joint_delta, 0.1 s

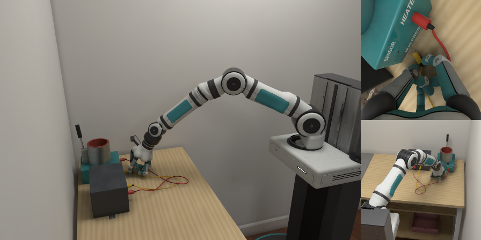R joints 25 57 74 16 19 165, 774 -310 17, 50 -14 -86, -78 36 -51, 39, tips 0 28 100, 15 -5 147, 16 22 108, -16 21 108, -15 -5 147. Torso joints 642. Base. Camera 906 969 773, -26 -89 -37, -96 28 -1

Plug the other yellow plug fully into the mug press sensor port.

R500502500502498497499t500500499i500500500m500500500r500500500l499500500 B500500500
